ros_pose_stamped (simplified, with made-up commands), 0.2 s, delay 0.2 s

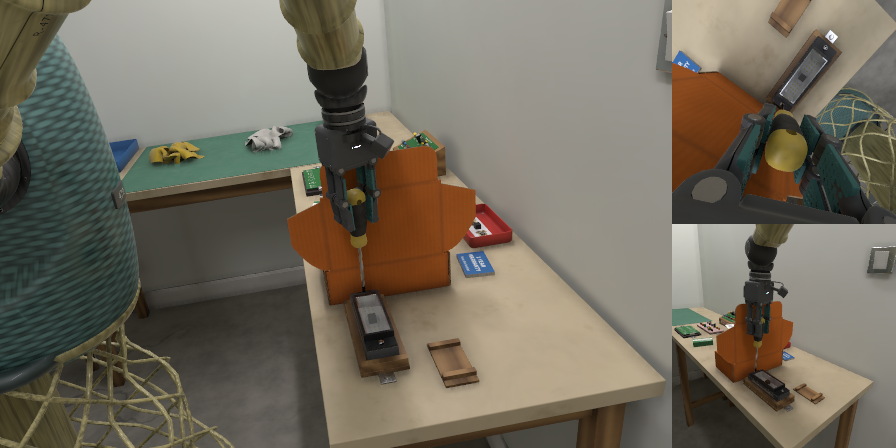R 562 -48 211, 1 6 -100, -95 -32 -3, 31. Camera 456 -809 549, 9 90 -42, 98 -15 -12
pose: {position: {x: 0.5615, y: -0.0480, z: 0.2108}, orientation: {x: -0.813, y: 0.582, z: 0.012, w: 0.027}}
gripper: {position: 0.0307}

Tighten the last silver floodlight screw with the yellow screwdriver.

pose: {position: {x: 0.5581, y: -0.0461, z: 0.2066}, orientation: {x: -0.659, y: 0.751, z: 0.021, w: 0.024}}
gripper: {position: 0.0216}
